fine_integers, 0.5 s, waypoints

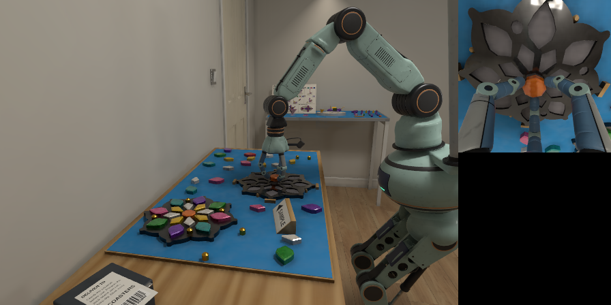R 454 166 52, 0 0 -100, 38 93 -1, 37, tips 0 -27 146, 23 13 147, -23 13 147. Base. Camera 359 1228 433, 24 -94 -26, -97 -24 -3
45401,16575,5242,-6043,-30799,88,3703,0,-2671,14648,2309,1345,14697,-2276,1284,14664,0,0,0

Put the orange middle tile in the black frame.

45685,16561,4297,-6132,-30782,86,2251,0,-2458,14576,2041,1162,14600,-2009,1221,14588,-23,0,-2
